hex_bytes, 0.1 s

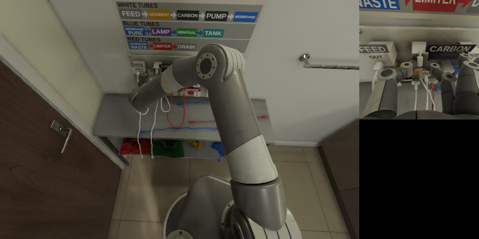R -128 697 693, 12 40 91, 99 0 -13, 7, tips 0 -15 174, 30 97 176, 0 15 177, -30 103 174. Base. Head 22 60. Camera 1770, 0 86 50, 100 0 0

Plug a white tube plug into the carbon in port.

7EE800802800800800FFF800800800800800800800800800800800800800800800800800
